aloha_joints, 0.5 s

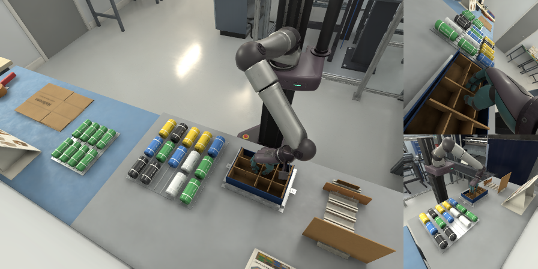R joints 13 70 49 86 101 -90 -21, 548 30 60, 2 -5 -100, -13 -99 5, 16, tips 15 31 124, 24 62 125, 6 63 125, -9 40 64, -22 39 58. Torso joints 755. Base. Camera 1073 85 955, -55 -31 -78, -37 92 -11
[0.235, 1.214, 0.852, 1.496, 1.756, -1.567, -0.370, 0.17, 0.015, 0.031, 0.124, 0.024, 0.062, 0.125, 0.006, 0.063, 0.125, -0.009, 0.040, 0.064, -0.022, 0.039, 0.058, 0.755, 0.000, 0.000, 0.000]

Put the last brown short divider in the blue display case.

[0.179, 1.106, 0.938, 1.639, 1.648, -1.534, -0.567, 0.17, 0.015, 0.031, 0.124, 0.024, 0.062, 0.125, 0.006, 0.063, 0.125, -0.010, 0.040, 0.066, -0.021, 0.039, 0.059, 0.755, 0.000, 0.000, 0.000]
